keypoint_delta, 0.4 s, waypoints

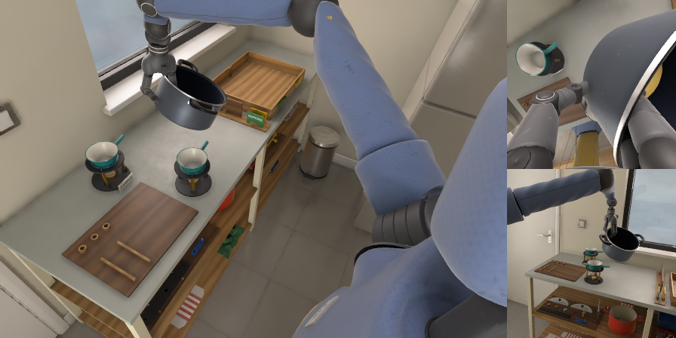R -282 638 947, -11 99 5, 82 7 57, 0, tips 0 -14 177, 15 7 178, -15 7 177. Base. Camera 1825, 6 72 69, 100 -8 0

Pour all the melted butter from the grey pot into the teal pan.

R458474434468491489470497484t500529484i500482491m500485493 B500500500
